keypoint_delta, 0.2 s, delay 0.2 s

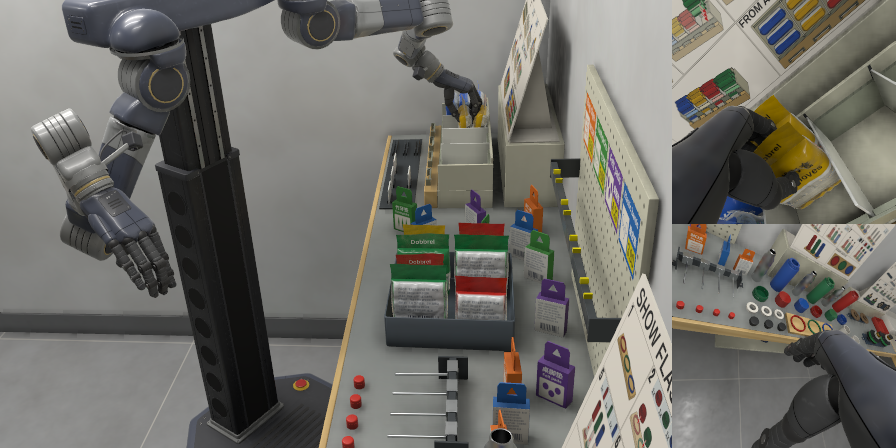R -351 600 995, 0 100 -1, 76 0 -64, 96, tips 15 -12 123, 21 106 124, 4 106 125, -13 107 122, -28 104 102. L 289 768 1969, 17 99 -4, -97 17 19, 18, tips 15 -33 123, 21 -66 124, 4 -65 125, -12 -63 122, -27 -65 110. Base. Camera 1708, -4 48 88, 100 9 0

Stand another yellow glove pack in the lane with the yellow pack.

R500500500t500500500 L501484500516498497482504503t501492498i500506499m500504500r500502500l500502500 B500500500
